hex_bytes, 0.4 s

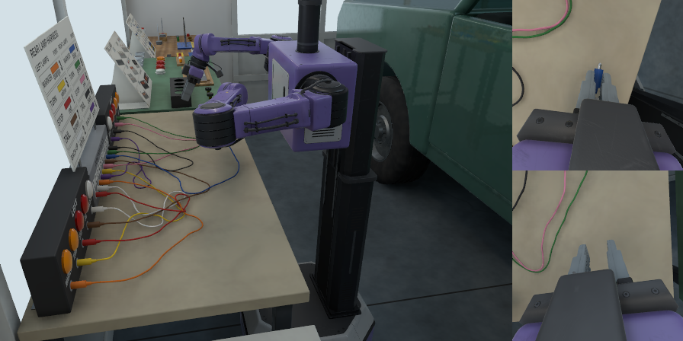R -272 507 1599, -42 91 -8, -18 0 98, 30. L -100 574 1332, -14 87 48, 95 -1 30, 12. Base. Camera 626, 0 46 89, 100 0 0

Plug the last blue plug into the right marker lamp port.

800800800800800800AFA6F93DD5FB98781E4C7FFE800800800
